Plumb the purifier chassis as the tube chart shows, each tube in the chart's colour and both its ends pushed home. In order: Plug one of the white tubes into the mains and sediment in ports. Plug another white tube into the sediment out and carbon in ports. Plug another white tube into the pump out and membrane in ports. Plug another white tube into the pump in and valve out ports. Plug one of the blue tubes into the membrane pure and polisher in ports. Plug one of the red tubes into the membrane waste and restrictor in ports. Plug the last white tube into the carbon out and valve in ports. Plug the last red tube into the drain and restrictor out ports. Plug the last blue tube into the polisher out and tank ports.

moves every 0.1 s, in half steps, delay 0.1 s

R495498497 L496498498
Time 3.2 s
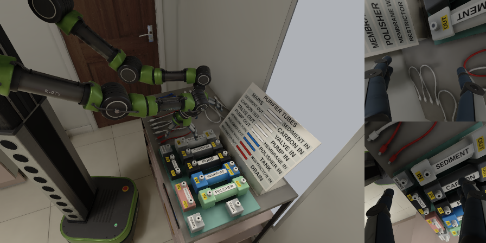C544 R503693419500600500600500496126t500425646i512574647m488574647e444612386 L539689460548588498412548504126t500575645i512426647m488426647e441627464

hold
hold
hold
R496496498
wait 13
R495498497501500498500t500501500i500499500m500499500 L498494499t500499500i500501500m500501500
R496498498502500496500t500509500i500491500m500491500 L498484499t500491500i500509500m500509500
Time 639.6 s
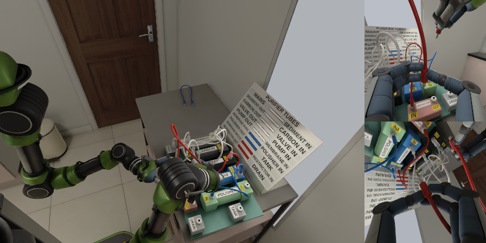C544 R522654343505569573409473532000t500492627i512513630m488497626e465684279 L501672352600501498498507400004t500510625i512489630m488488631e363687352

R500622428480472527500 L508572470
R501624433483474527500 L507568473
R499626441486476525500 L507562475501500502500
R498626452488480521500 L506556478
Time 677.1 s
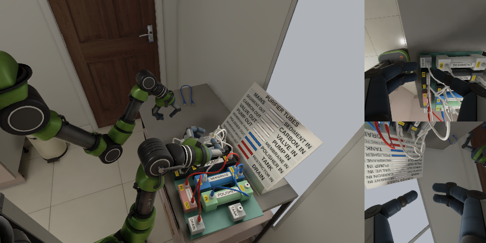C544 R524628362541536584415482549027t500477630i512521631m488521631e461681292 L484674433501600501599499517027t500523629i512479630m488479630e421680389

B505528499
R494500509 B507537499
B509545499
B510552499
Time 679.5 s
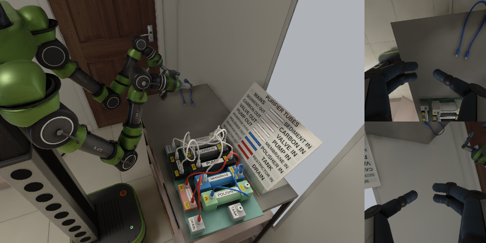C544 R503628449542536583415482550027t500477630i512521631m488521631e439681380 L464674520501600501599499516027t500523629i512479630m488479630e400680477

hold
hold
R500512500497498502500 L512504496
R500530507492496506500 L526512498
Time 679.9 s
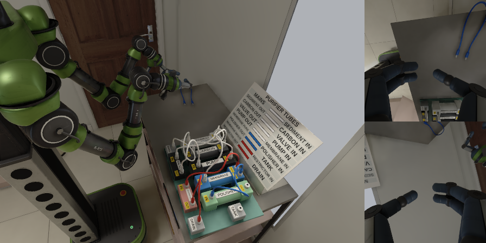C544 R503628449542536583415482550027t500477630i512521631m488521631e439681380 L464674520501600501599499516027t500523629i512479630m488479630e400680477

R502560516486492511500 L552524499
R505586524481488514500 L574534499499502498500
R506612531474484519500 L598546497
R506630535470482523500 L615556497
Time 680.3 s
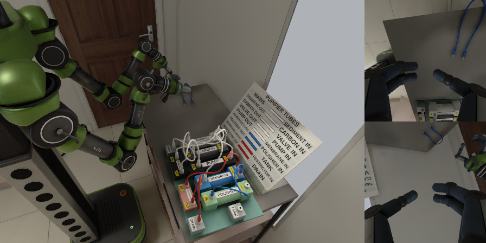C544 R504640452535546582414481547027t500477630i512521631m488521631e438682378 L474679520501600500599499515027t500523629i512479630m488479630e404678477

R506642538469480526500 L625564497
R506646538468478527500 L629568496
R506646538468478527500 L626570495
R505644536469478526500 L618572494
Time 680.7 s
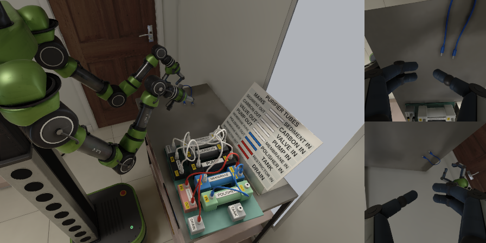C544 R504663459518564575412476541027t500477630i512521631m488521631e438682377 L494689520501600500599499515027t500523629i512479630m488479630e412674476

R502634533471480524500 L601574495502502499500
R500622530474482522500 L581574494
R500602523479486518500 L550572497
R500584520482488516500 L525566496
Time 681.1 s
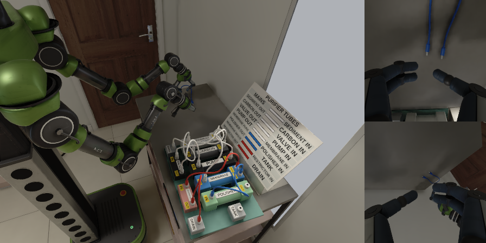C544 R505684464502575566411471536027t500477630i512521631m488521631e439681378 L508701520501600500599499514027t500523629i512479630m488479630e418670476

R500562513487492510500 L508552497
R500542510490494507500 L500538497
R498526504 L499524498
R498514501497498502500
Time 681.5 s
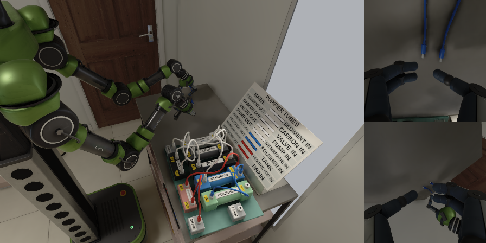C544 R505692466495579561411469534027t500477630i512521631m488521631e440680379 L509708520501600500599499514027t500523629i512479630m488479630e417671476

hold
L499500498
hold
hold
L496514508t500498500i500501500m500501500
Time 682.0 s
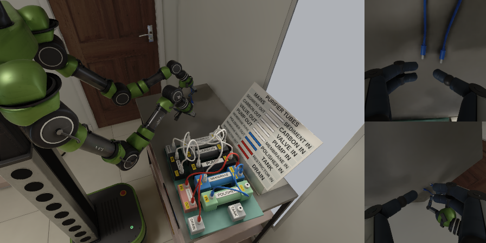C544 R505693466495580560411468534027t500477630i512521631m488521631e441680380 L509709520501600500599499514027t500523629i512479630m488479630e417671476

R499498498 L492534519t500492496i500506498m500506498
L486558531t500497499i500502499m500502499
L483574538499502498500t500491496i500507497m500507497
L486574531t500503502i500499501m500499501
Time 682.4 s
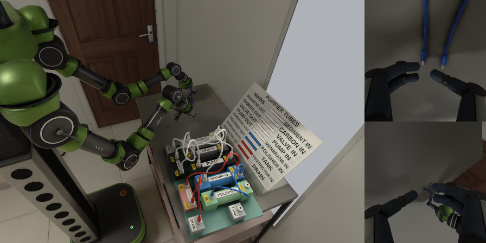C544 R505693466495580560411469534027t500477630i512521631m488521631e441680380 L508717524501600500599499514016t500517627i512483629m488483629e416672477

L490564523
L494550509t500505503
L497538502502500499500
L497524500
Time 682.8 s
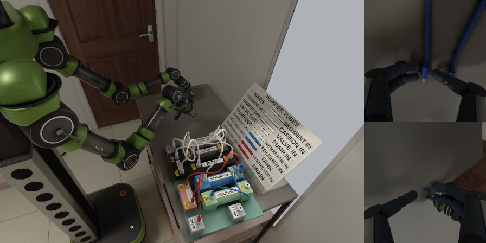C544 R505693466495580560411469534027t500477630i512521631m488521631e441680380 L507726527502600500599498513021t500520629i512482630m488481630e415672478

hold
hold
hold
Lt500497500i500504500m500504500
Lt500496500
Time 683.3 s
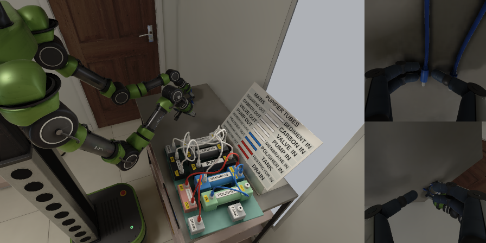C544 R505693466495580560411469534027t500477630i512521631m488521631e441680380 L507727527503600500599497513021t500519629i512482630m488481630e415672478

Li500505500m500505500
Lt500496501i500505500m500504500
Lt500497501m500504500
Lt500496501i500504500m500504500
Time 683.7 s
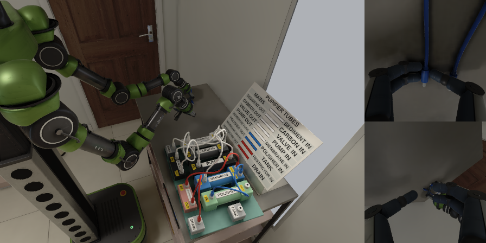C544 R505693466495580560411469534027t500477630i512521631m488521631e441680380 L507727527503600500599497513011t500515629i512487630m488486630e415672478

Lt500501501i500500501m500500501
Lt500494496i500505497m500505497
Lt500487491i500510494m500510494
Lt500482487i500515491m500515491
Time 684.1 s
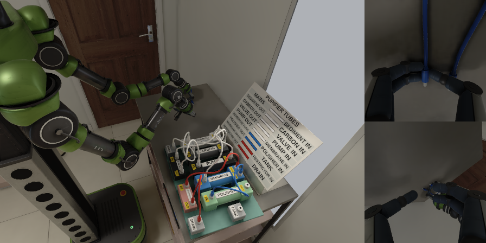C544 R505693466495580560411469534027t500477630i512521631m488521631e441680380 L507727527503600500599497513008t500513628i512489630m488488630e415672478

Li500514492
hold
Lt500485490
hold
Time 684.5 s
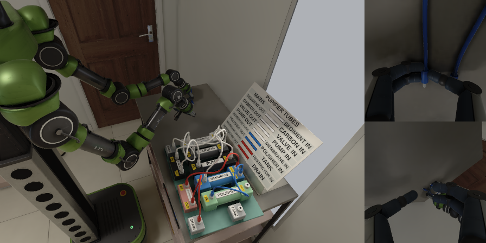C544 R505693466495580560411469534027t500477630i512521631m488521631e441680380 L507727527502600500599498513005t500512626i512490629m488488629e415672478

hold
L500498497
R500498497 L500492497
L500476497500500497500
L500452497
L499414498
L498384497503502500500
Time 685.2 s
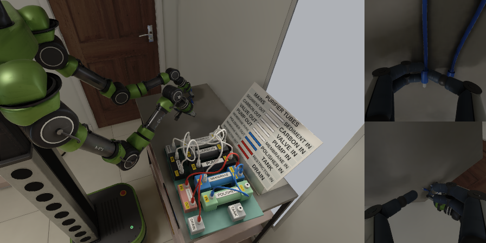C544 R505693466495580560411468534027t500477630i512521631m488521631e441680380 L507724527503600500599497513005t500511626i512490630m488488630e415672478

L499370496516518501500
R500498497 L500374493534536502500
L498386491548554501500
L500398490558562501500
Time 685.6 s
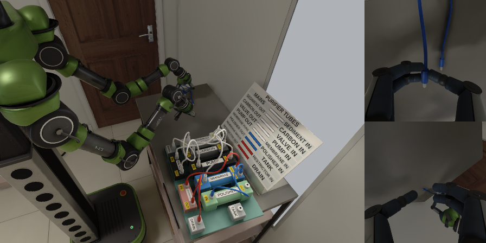C544 R505693466495580560411469534027t500477630i512521631m488521631e441680380 L507703527504599513600496498005t500511626i512490630m488488630e416672477

L500406490561566502500
L500408490564568502500
L499410488564568502500
R500498497 L500410487564568502500
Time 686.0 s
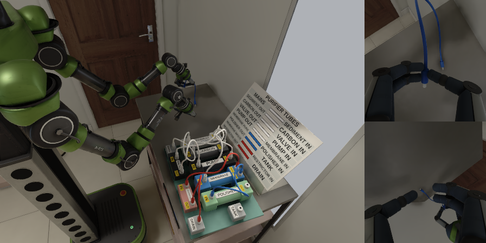C544 R505693466495580560411468534027t500477630i512521631m488521631e441680380 L508688526514589543593504462005t500511626i512490630m488488630e414674473

L502412486564568502500
L504412485566568501500
L505412484566566501500
L506414481566566501500
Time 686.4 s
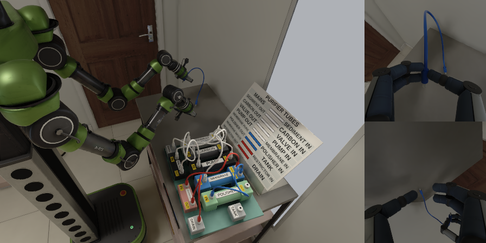C544 R505693466495580560411468534027t500477630i512521631m488521631e441680380 L509674525533571563573523436005t500511626i512490630m488488630e412677469

L507412480566566501500
L508414477566566501500
L509416476567566500500
R502498499 L511416474567566500500
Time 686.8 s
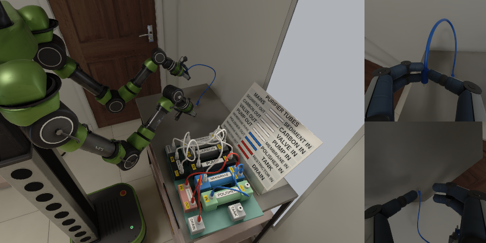C544 R505693466495580560411468534027t500477630i512521631m488521631e441680380 L511660522556547568548548427005t500511626i512490630m488488630e409679468

L512418473567566500500
L514418469567564500500
L515422466569564498500
L516422465569564498500
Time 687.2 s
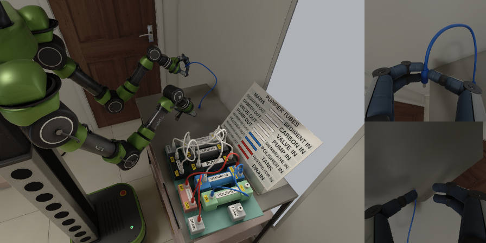C544 R506693466495580560411468534027t500477630i512521631m488521631e441680380 L513647518579524557524573436005t500511626i512490630m488488630e408679468

L518426464569564498500
L518426464569564498500
L518428461570564497500
L518430461570564497500
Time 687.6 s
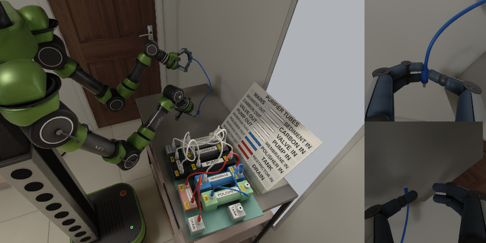C544 R506693466495580560411469534027t500477630i512521631m488521631e441680380 L517636512594507532506592462005t500511626i512490630m488488630e410677471

R500498497 L518434461570564497500
L520436460570564497500
L519438458571564494500
L519442458571564494500
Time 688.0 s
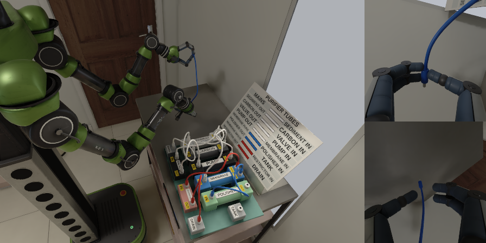C544 R506693466495580560411469534027t500477630i512521631m488521631e441680380 L521625505600499499501600499005t500511626i512490630m488488630e415673476

L516446461572564493500
L516450461574564495500
L516454461574564495500
L516456461572564493500
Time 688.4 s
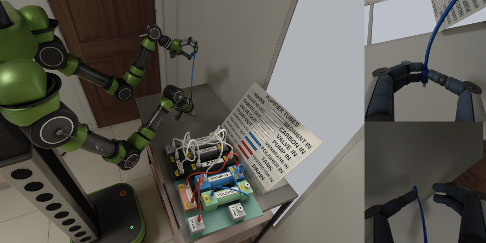C544 R506693466495580560411469534027t500477630i512521631m488521631e441680380 L523618499594503465510593535005t500511626i512490630m488488630e422665482

L516462461570562493500
L512472463565558494500
L508502471554546495500
L504532479538532497500
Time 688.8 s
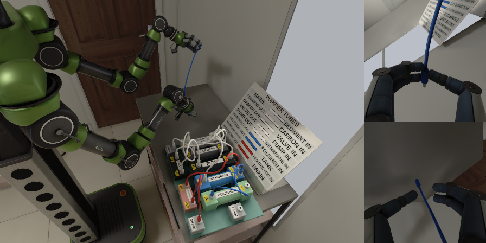C544 R506693466495580560411469534027t500477630i512521631m488521631e441680380 L525614493579517441528575560005t500511626i512490630m488488630e429657486

L500552487522518499500
R500498497 L500558493
L498554497
L499544498
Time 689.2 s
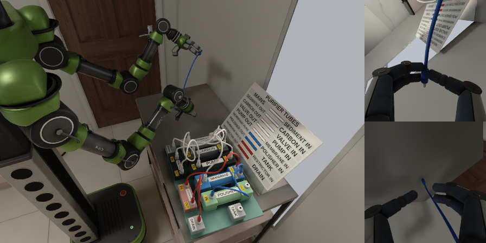C544 R506693466495580560411469534027t500477630i512521631m488521631e441680380 L526622492574522437534569564005t500511626i512490630m488488630e427659484

L498530497
hold
hold
hold
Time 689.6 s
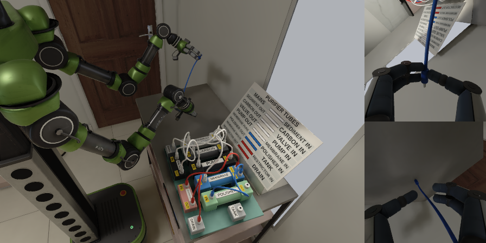C544 R506693466495580560411469534027t500477630i512521631m488521631e441680380 L526626491574523437534569564005t500511626i512490630m488488630e425661483

hold
L499498498
hold
hold
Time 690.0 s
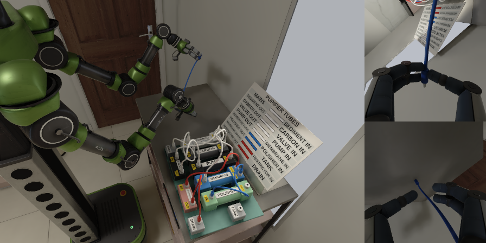C544 R506693466495580560411469534027t500477630i512521631m488521631e441680380 L526626492574523437533569564005t500511626i512490630m488488630e425662483

R500506500503502498500
R502522506505502496500
R508544514512502493500
R511564522520502490500
R516576531528502487500
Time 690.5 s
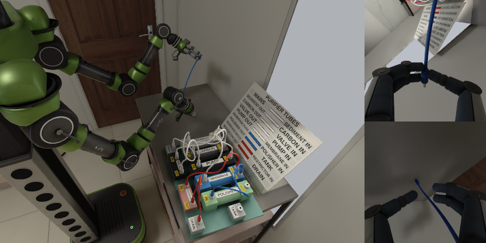C544 R507697467497578563411469534027t500477630i512521631m488521631e439681378 L526626492574523437533569564005t500511626i512490630m488488630e425662483

R518578541532502483500
R518572554536502481500
R518562567538504481500
R518552574534504482500
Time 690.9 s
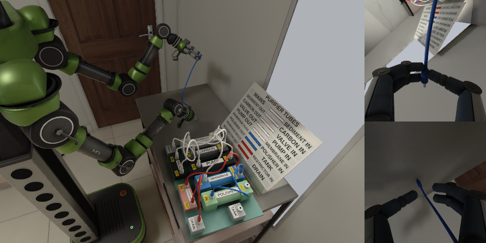C544 R510708475504566575409472530027t500477630i512521631m488521631e436684374 L526626492574523437533569564005t500511626i512490630m488488630e425662483

R522544579529502486500
R524536572520502490500
R526530561
R525522546
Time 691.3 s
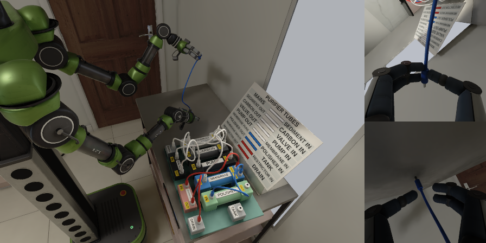C544 R514716487509554583407474527027t500477630i512521631m488521631e438682379 L526626492574523437533569564005t500511626i512490630m488488630e425662483

R521516534
R514510522502500499500
R508504511
R504502505
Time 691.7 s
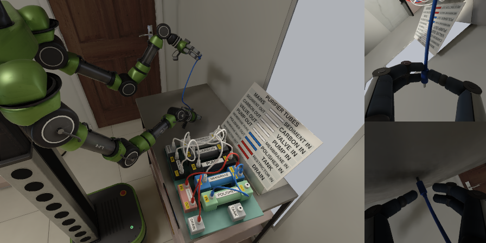C544 R518718492510553584407474527027t500477630i512521631m488521631e441679383 L526626492574523437533569564005t500511626i512490630m488488630e425662483

hold
hold
hold
hold
hold
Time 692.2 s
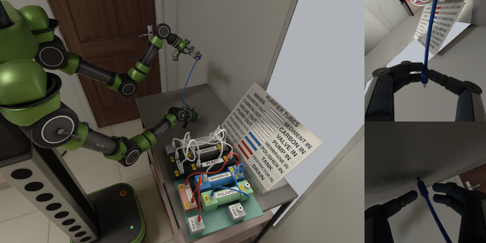C544 R518719493510553584407474527027t500477630i512521631m488521631e442678383 L526626492574523437533569564005t500511626i512490630m488488630e425662483

R500498497t500506500i500494500m500495500
R502500496
Rt500506500i500494500m500495500
Rt500506500i500494500m500495500
Rt500506500i500494500m500495500
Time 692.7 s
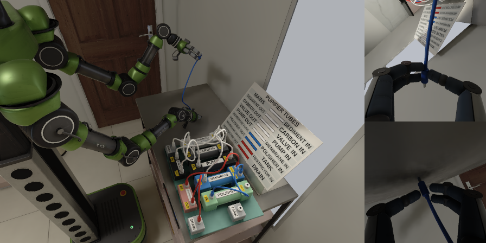C544 R518719493510553584407474527013t500485630i512514631m488515631e442678383 L526626492574523437533569564005t500511626i512490630m488488630e425662483

Rt500506500i500494500m500495500
Rt500501500i500499500m500495500
Ri500500499m500495500
Rm500495500
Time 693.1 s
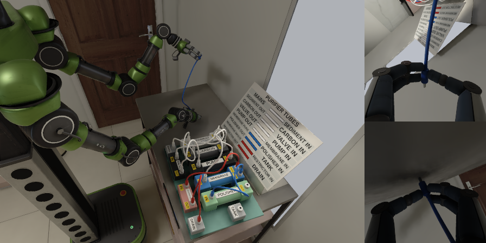C544 R519719493510553584407474527007t500487631i512512632m488510631e442678383 L526626492574523437533569564005t500511626i512490630m488488630e425662483

Rt500500499m500494500
Rt500505497i500496498m500498498
Rt500511493i500491496m500495496
Rt500513492i500490495m500495495
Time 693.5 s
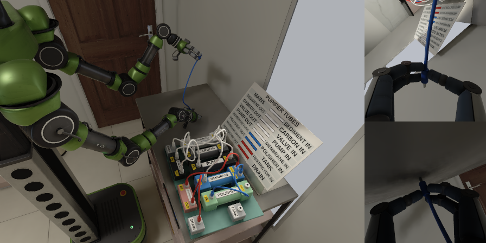C544 R518719493510553584407474527003t500489629i512512631m488506630e442678383 L526626492574523437533569564005t500511626i512490630m488488630e425662483

Rm500494496
Ri500489494
Rt500510494m500496498
Rt500510494i500487493
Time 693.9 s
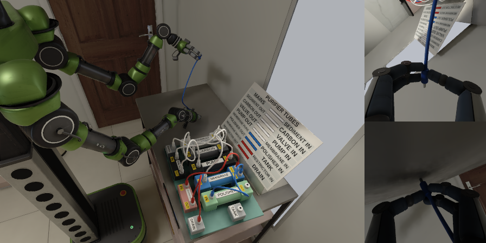C544 R518719493510553584407474527000t500492628i512513632m488503627e442678383 L526626492574523437533569564005t500511626i512490630m488488630e425662483

Rm500496498
Rt500510493
Rt500511493i500486492
hold
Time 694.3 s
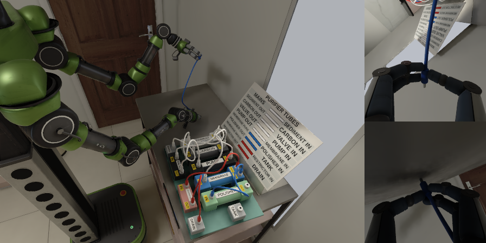C544 R518719493510553584407474527000t500492627i512513632m488502627e442678383 L526626492574523437533569564005t500511626i512490630m488488630e425662483

Rm500496498
Ri500485492
Rt500512492
hold
R499492498t500517486i500480487m500491494 L496498495496500501500t500481486i500517489m500518489
R499482498t500520483i500477485m500489492 L492498493487496502500t500480485i500518489m500519488
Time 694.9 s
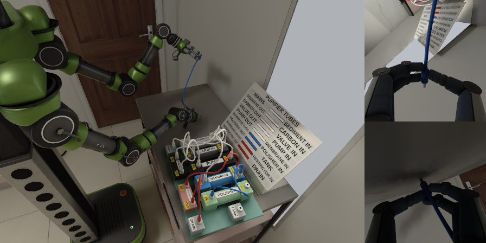C544 R518719493510553584407474527000t500492627i512514632m488501627e442678383 L526626492574523437533569564005t500511626i512490630m488488630e425662483

R499466498t500520482i500476484m500489492 L486498491471492504500
R498448497t500521482i500475484 L479500488453486510500i500519488
R499428496t500520483 L471500484436482515500
R502410493496498501500 L466500481424480519500
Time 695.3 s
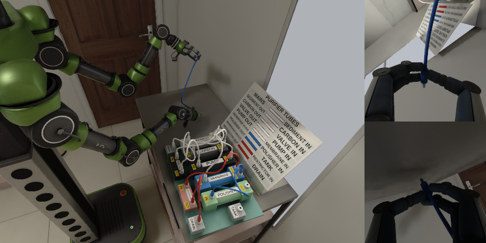C544 R518714493510553584407474527000t500493626i512514632m488498626e442679383 L524626491577514437528580553004t500510625i512490630m488487631e423664483

R508398491492494503500t500520483 L463498480418478521500
R515390486489490506500 L463498480417478522500
R520390480488486507500 L463498480415478524500
R522390476488484507500 L462498479415478524500
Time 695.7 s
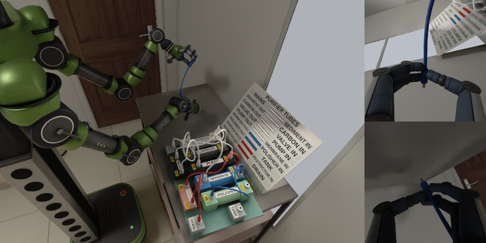C544 R520699492506556582407474525000t500493626i512514632m488498626e445676385 L519626488583497445514598516004t500510625i512490630m488488631e416670481

R524390475488484507500 L462498479414480525500
R524392472488482507500 L459498478415480526500
R524392472486482508500 L460496480415480526500
R524394469486482508500 L460494480415480526500
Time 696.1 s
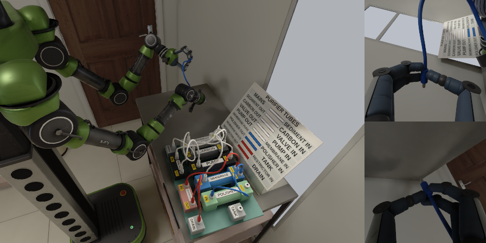C544 R524682488497562579406472519000t500493626i512514632m488498626e453670389 L513625486590486459501596471004t500510625i512490630m488488631e409676477

R524392469486482508500 L460494480415482526500
R523394468488480507500 L460494480415482526500
R524394465488480507500 L460494480414484529500
R522394463488480507500 L458492481414484529500
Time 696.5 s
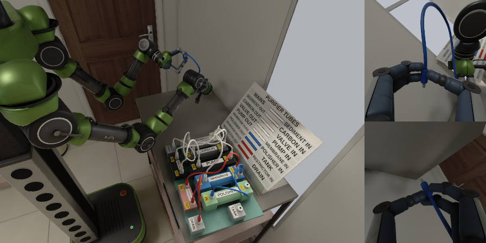C544 R527666483487567573406469512000t500493626i512514632m488498626e463662393 L507624483596485476494573432004t500510625i512490630m488488631e403680472

R522394463488482507500 L458492481417486530500
R521394464488482507500 L461492484420486527500
R521394462488482507500 L466494485428488524500
R520394460489480506500 L470494487438490521500
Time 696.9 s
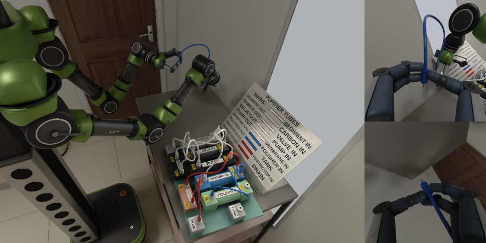C544 R531652479479571568406466505000t500493626i512514632m488498626e470653395 L502624482599491488492540409004t500510625i512490630m488488631e398683470

R520394460489480506500 L476494488452494516500
R517396460489480506500 L481496492464496512500
R517398460489482506500 L488496494475498506500
R516402461491484504500 L492498496487498502500
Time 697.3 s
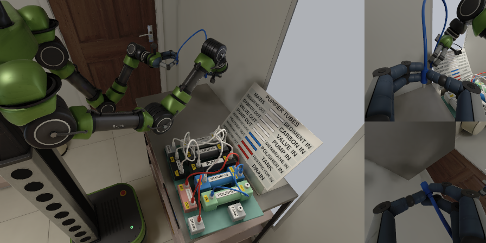C544 R534634472469574559407463497000t500493626i512514632m488498626e481637397 L498623480600500494494508401004t500510625i512490630m488488631e394685467

R514410465491486504500
R512418469492486503500
R510430470492488503500 L498498497
R506442475494490502500
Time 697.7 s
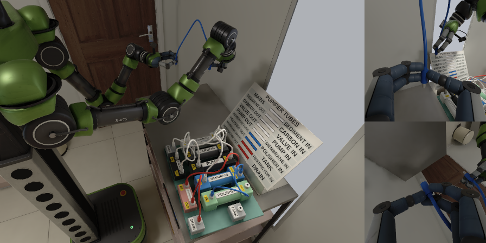C544 R536620467462576553408461491000t500493626i512514632m488498626e486624397 L497623480600500495495504400004t500510625i512490630m488488631e394685466

R504454479
R502464483498494501500
R502474489498496501500
hold
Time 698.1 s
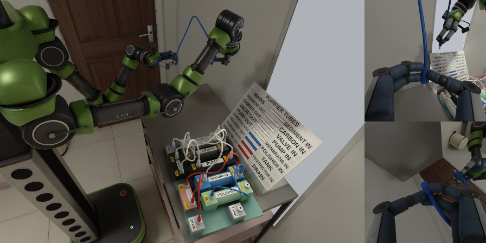C544 R537613464460577550409460488000t500493626i512514632m488498626e489618397 L497623480600500495495504400004t500510625i512490630m488488631e394685466

hold
hold
hold
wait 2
E492500
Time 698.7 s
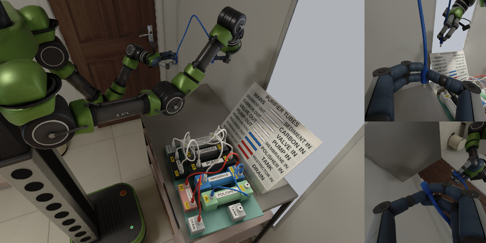C544 R538612463459577549409459488000t500493626i512514632m488498626e489617397 L497623480600500495495504400004t500510625i512490630m488488631e394685466

E469500
E436500
E402500
E378499
